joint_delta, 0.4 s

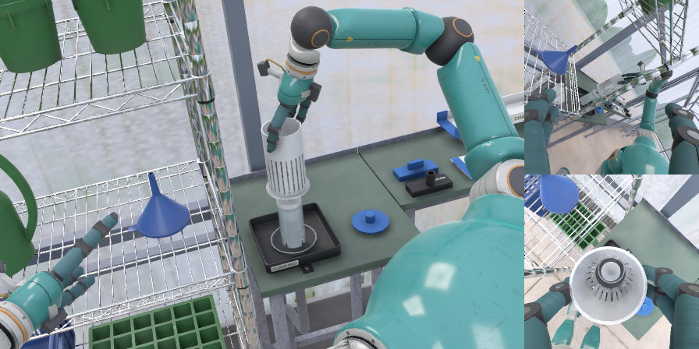R joints 148 67 -78 101 -70 94 -38, 493 -111 286, 33 9 -94, 29 -96 1, 72, tips 0 -49 146, 12 40 147, -12 40 147. L joints 46 68 44 97 -48 88 -64, 432 348 331, 33 -94 -10, -51 -27 81, 126, tips 0 75 145, 12 -74 147, -12 -74 147. Torso joints 378. Base. Camera -234 573 858, 64 -54 -55, -70 -70 -12

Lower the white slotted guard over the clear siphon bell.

R470513485550479456516486t500522498i500481497m500482497 L497497500501499500499500 T502 B500500500
